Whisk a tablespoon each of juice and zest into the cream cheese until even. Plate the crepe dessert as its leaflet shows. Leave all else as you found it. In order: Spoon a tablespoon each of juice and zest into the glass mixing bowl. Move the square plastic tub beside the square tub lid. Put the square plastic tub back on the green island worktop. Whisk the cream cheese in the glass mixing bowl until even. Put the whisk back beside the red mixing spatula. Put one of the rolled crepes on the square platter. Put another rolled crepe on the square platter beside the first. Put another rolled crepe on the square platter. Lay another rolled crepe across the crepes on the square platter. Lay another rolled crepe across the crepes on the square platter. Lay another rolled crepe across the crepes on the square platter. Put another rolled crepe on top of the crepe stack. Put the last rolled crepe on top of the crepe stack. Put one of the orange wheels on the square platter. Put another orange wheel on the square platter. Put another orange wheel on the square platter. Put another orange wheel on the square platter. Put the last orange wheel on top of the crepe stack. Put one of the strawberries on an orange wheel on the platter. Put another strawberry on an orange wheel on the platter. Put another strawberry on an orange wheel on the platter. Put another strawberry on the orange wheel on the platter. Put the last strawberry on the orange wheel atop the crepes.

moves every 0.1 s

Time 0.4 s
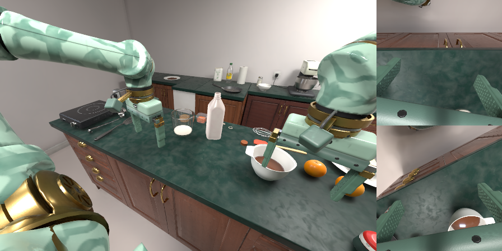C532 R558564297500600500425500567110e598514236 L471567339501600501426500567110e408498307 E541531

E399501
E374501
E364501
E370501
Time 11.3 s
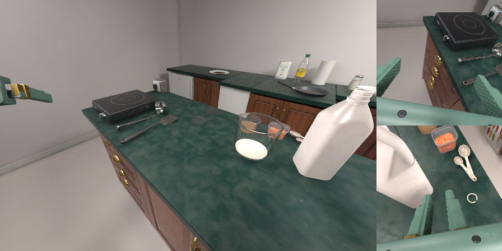C532 R642559327455568558579500561020e637531230 L405530325471547584595500532110e385492217 E492532

hold
R499505510
R498511521
R497519535500499500500
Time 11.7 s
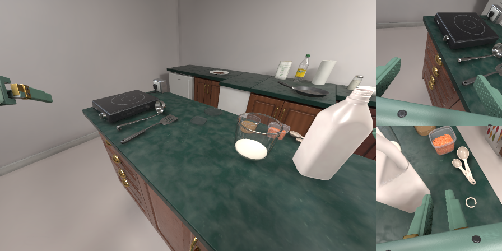C532 R641562333455568558579500561020e638534234 L405530325471547584595500532110e385492217 E492532

R497523544500499499500
R496526549
R497527550
R497527550
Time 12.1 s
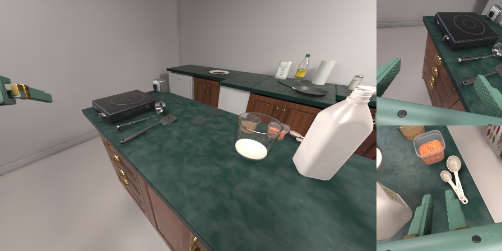C532 R640573353454568557578501562020e636549255 L405530325471547584595500532110e385492217 E492532

R497526549
R497521541
R498514529
R499507515
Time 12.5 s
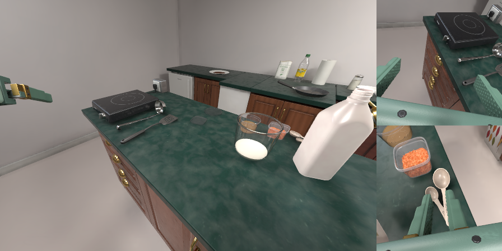C532 R639581368454568557578501562020e626555275 L405530325471547584595500532110e385491217 E492532

hold
hold
hold
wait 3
R500498499
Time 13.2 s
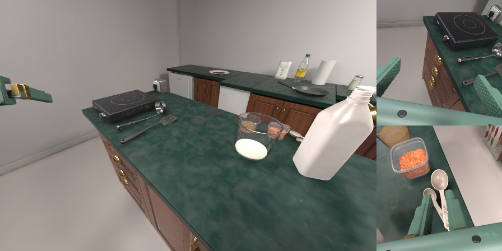C532 R639582368455568557578500562020e625555277 L405530325471547584595500532110e385492217 E492532

hold
hold
hold
R500511501
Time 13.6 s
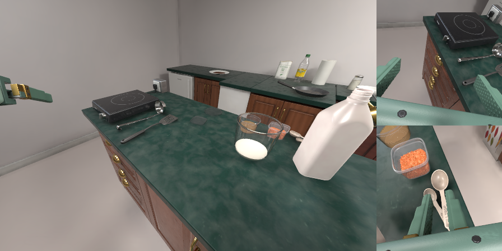C532 R639581368455568557578500562020e625555277 L405530325471547584595500532110e385492217 E492532

R499521502500501500500
R499525503
R499523502
R499519500
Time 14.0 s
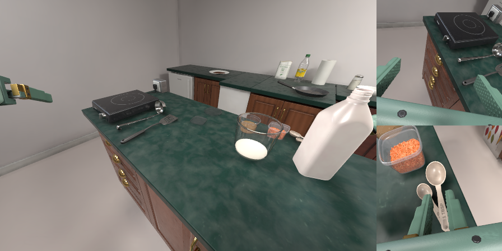C532 R639591369455568558579500561020e624558277 L405530325471547584595500532110e385492217 E492532

R499516500501501500500
R500509499
R501503499500500500500
hold
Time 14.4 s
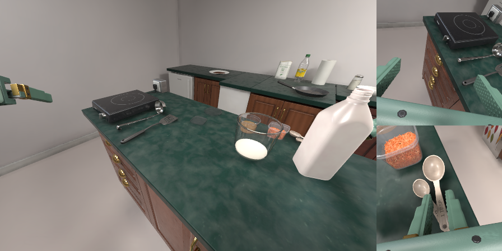C532 R639595369456568558579500561020e624561276 L405530325471547584595500532110e385492217 E492532

hold
hold
R499500500
R499501500
R499502499
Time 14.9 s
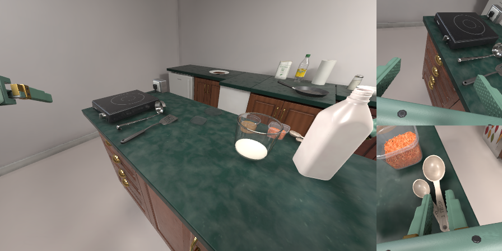C532 R639595369455568558579500561020e624561277 L405530325471547584595500532110e385492217 E492532

R500502499
R500502499
R500502500
R500502500
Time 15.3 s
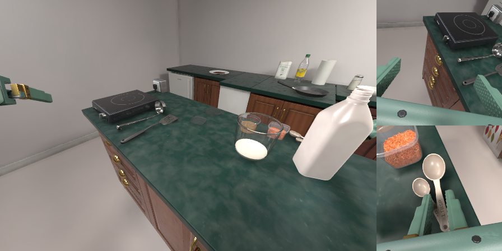C532 R639596369455568558579500561020e624561276 L405530325471547584595500532110e385492217 E492532

R500499500
hold
hold
hold
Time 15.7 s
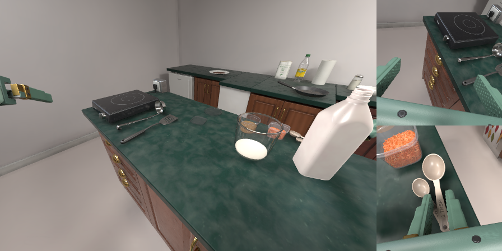C532 R639596369455568558579500561020e624561276 L405530325471547584595500532110e385492217 E492532

hold
R500500499
R500500499500500500494
hold
R500500500500500500494
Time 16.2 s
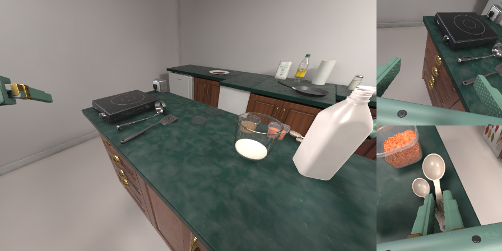C532 R639596369455568558579500561014e624561276 L405530325471547584595500532110e385492217 E492532

hold
R500499500500500500496
hold
R500497499500500500496
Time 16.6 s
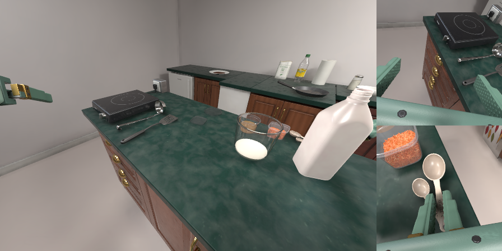C532 R639596369455568558579500561012e624561276 L405530325471547584595500532110e385492217 E492532

R500488499
R500478499
R500470499
R500467500
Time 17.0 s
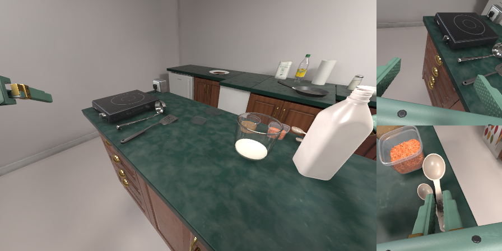C532 R639589369456568558579500561012e625558276 L405530325471547584595500532110e385492217 E492532

R500469500500500501500
R500476499
R500487499
hold
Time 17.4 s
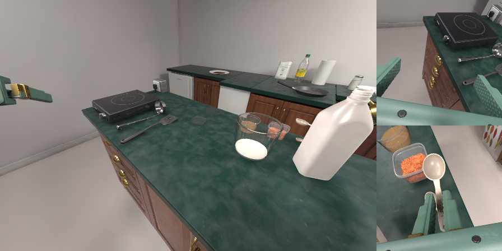C532 R639579369455568558579500561012e625553277 L405530325471547584595500532110e385492217 E492532

hold
hold
hold
hold
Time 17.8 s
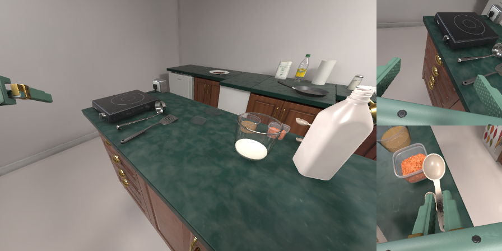C532 R639579369455568558579500561012e625553277 L405530325471547584595500532110e385491217 E492532

hold
hold
Re501498498
Re503493497
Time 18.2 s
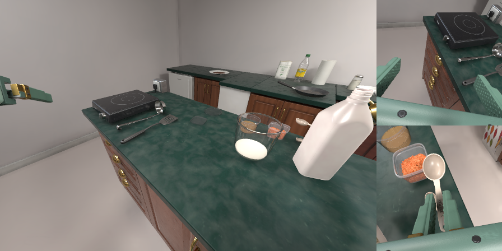C532 R639579369455568558579501561012e625553277 L405530325471547584595500532110e385492217 E492532

hold
Re503491496
hold
Re502491496
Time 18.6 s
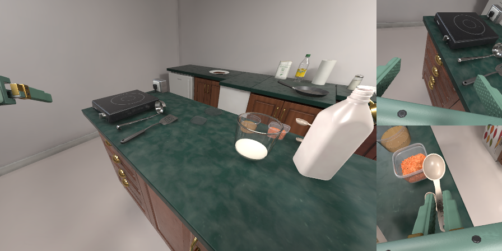C532 R639579369455568558579500561012e626550276 L405530325471547584595500532110e385492217 E492532

hold
Re501491497
hold
R500500499e501490497
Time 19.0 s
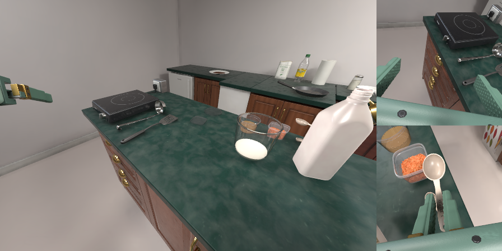C532 R639579369455568558579500561012e626547275 L405530325471547584595500532110e385492217 E492532

Re501491499
hold
hold
hold
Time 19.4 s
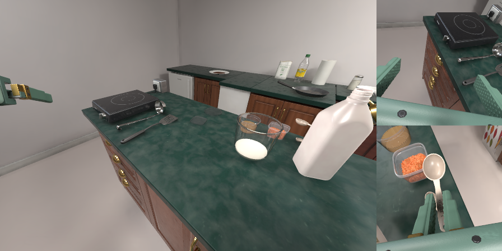C532 R639579369455568558579500561012e627545275 L405530325471547584595500532110e385491217 E492532

hold
R500487498500502500500
R500473497499504500500
R499457495498506501500
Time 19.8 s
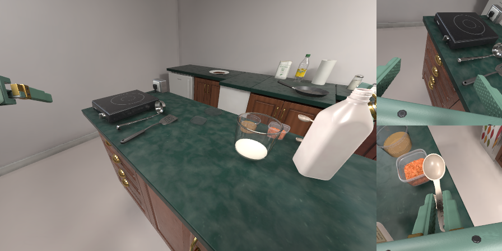C532 R639574369457568559581500559012e627543273 L405530325471547584595500532110e385491217 E492532

R498448493498508501500
R498441493498509500500
R497440494498509500500
R492441498498510501500
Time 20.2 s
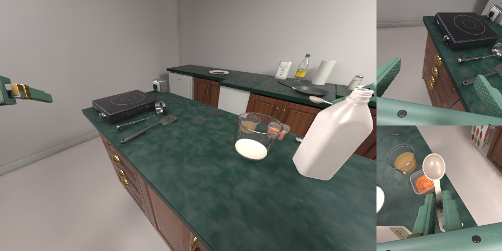C532 R638547366465570562588503547012e628535270 L405530325471547584595500532110e385491217 E492532

R486443503498511501500
R479446509497513500500
R473452513497514500500e483471512
R474462513497512501500
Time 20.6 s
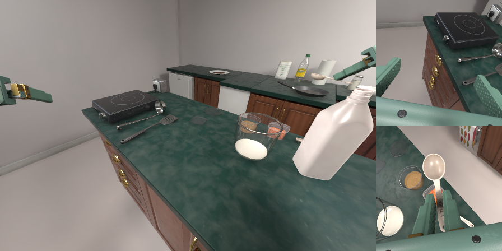C532 R629526370476572565595505530012e623524274 L405530325471547584595500532110e385491217 E492532

R481473509498509501500
R490486505499505500500
hold
R500499500
hold
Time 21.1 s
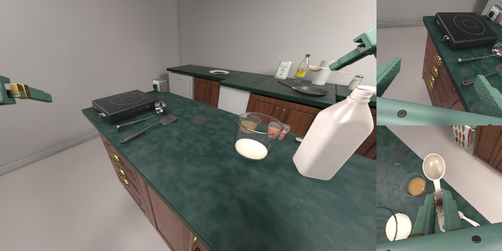C532 R625521372480573565597506523012e619519277 L405530325471547584595500532110e385491217 E492532

hold
hold
hold
B501501499
B503503497
